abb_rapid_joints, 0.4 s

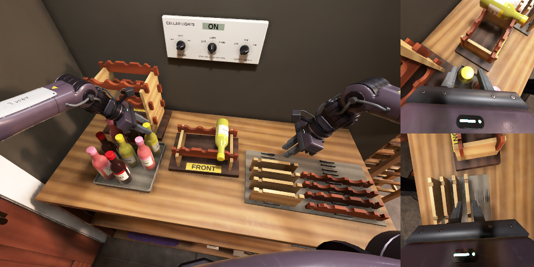R joints 109 85 -124 101 -63 14 -141, 432 -398 179, 13 31 -94, 93 -38 0, 23. L joints 89 27 -110 61 -42 33 55, 646 86 186, 9 -58 -81, -99 -16 0, 48. Torso joints 818. Base. Head -12 50. Camera 131 -18 724, 62 -13 -77, -21 -98 0
T_ROB_R: MoveAbsJ [109.4,85.0,-123.8,101.0,-62.8,14.4,-141.0], vmax, fine, tool0;
T_ROB_R: g_MoveTo 23.3;
T_ROB_L: MoveAbsJ [89.1,27.4,-110.1,60.6,-42.2,33.2,55.2], vmax, fine, tool0;
T_ROB_L: g_MoveTo 47.7;
Set_torso [818.1];
Set_base [0.0,0.0,0.0];
Set_head [-12.1,50.1];

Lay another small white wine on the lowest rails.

T_ROB_L: MoveAbsJ [89.0,27.7,-110.0,61.1,-41.8,32.6,55.1], vmax, fine, tool0;
T_ROB_L: g_MoveTo 1.0;
Set_head [-12.0,50.1];
